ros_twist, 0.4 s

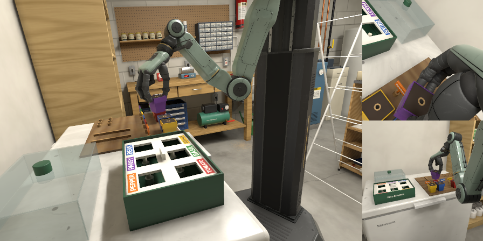R 470 -233 162, -1 -1 -100, 99 -10 -1, 51, tips 20 21 148, 31 91 150, 9 91 150, -14 50 70. Base. Camera 915 393 297, -63 -71 -30, -73 68 -8

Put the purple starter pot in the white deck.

twist: {linear: {x: 0.127, y: 0.139, z: -0.003}, angular: {x: 0.00, y: -0.01, z: 0.68}}
gripper: {position: 0.037}
thumb: {thumb_x: 0.000, thumb_y: 0.000, thumb_z: 0.000}
index: {index_x: 0.000, index_y: 0.000, index_z: 0.000}
middle: {middle_x: 0.000, middle_y: 0.000, middle_z: 0.000}
ring: {ring_x: 0.000, ring_y: 0.000, ring_z: 0.000}
cmd_vel: {linear: {x: 0.000, y: 0.000}, angular: {z: 0.000}}
